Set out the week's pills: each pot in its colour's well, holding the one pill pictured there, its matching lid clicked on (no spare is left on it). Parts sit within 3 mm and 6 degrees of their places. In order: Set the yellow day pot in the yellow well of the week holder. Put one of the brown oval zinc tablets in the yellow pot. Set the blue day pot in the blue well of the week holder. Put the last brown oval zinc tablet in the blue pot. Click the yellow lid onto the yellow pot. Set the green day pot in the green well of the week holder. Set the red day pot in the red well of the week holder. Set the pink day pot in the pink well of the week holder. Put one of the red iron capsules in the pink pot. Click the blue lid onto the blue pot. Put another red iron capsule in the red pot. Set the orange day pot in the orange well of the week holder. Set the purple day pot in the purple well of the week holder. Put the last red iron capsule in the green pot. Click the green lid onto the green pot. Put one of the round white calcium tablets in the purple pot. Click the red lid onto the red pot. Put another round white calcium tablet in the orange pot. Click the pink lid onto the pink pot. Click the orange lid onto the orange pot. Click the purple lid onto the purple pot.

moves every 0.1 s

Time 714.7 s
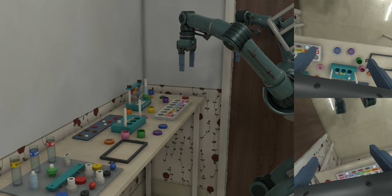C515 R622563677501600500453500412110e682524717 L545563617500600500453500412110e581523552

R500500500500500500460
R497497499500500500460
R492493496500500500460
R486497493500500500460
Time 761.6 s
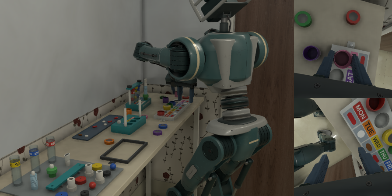C515 R551615669501600500428501569064e594538726 L548621740520587544592499461037e496548658

L499507501
L499513502
L499514501
L499513500
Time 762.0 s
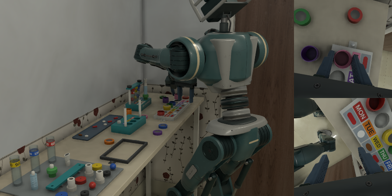C515 R551615669501600500428501569064e594538726 L548625740520587544592499461037e497551658

L500512500
L501512500
L500508500
L499505500500500500510
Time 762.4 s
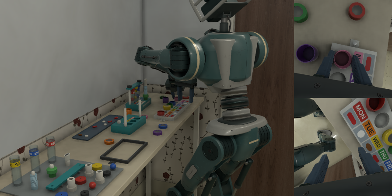C515 R551615669501600500428501569064e594538726 L548630740520587544592499461037e497554659

hold
hold
hold
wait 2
L500492500
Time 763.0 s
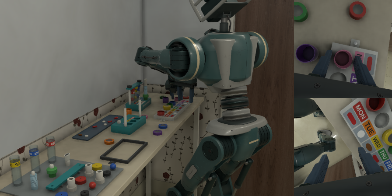C515 R551615669501600500428501569064e594538726 L548630740520587544592499461047e497554658

L498483498e496486499
L490477491
L479476482500501500500
L466480472499503500500
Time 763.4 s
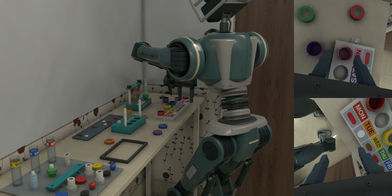C515 R551615669501600500428501569064e594538726 L544622736520587544592499460047e492547655

L457485464498505501485
L452490459496508502500
L452493458495510502500
L451496457495511502500e467495457
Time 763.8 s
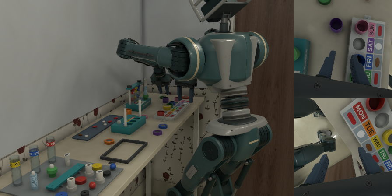C515 R551615669501600500428501569064e594538726 L525617721522590539587500451032e475543639

L451499457496511502500e471497456
L451501457496511503500e475497455
L451502457495511503500
L451504457495510503500
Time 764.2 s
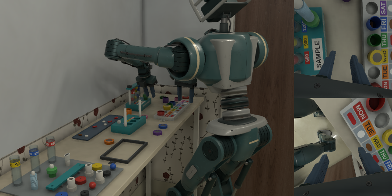C515 R551615669501600500428501569064e594538726 L504617703524592530579500438032e464542621

L451506457496510503500
L451509458496511504500
L451510458496511504500
L452512459496510503500e495502467
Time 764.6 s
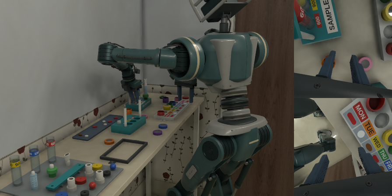C515 R551615669501600500428501569064e594538726 L483620686522595522569501427032e459544603

L452513459497509503500
L455515462497507503500
L460516466498505502500
L472514476
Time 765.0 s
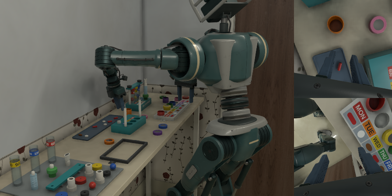C515 R551615669501600500428501569064e594538726 L465626670521596517561500421032e458546591

L483511486
L492506494
hold
hold
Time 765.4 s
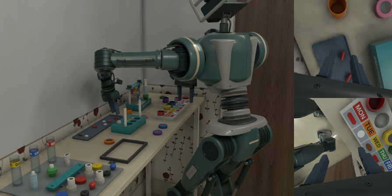C515 R551615669501600500428501569064e594538726 L460629666521596516560500420032e458548588

hold
L501507500500501500485
L501513500500502500500
L501515500
L500512500
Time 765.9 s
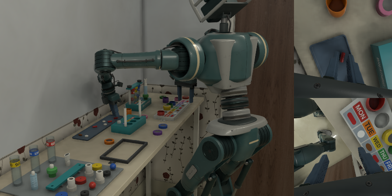C515 R551615669501600500428501569064e594538726 L460633666521596516559500419017e458549590

L500508499
L500505500
L500502500
hold
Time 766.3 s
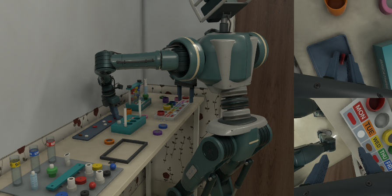C515 R551615669501600500428501569064e594538726 L460635666521596516559500419017e458550590

L500500500500500501490
L500500500
L500500500500500500500
hold
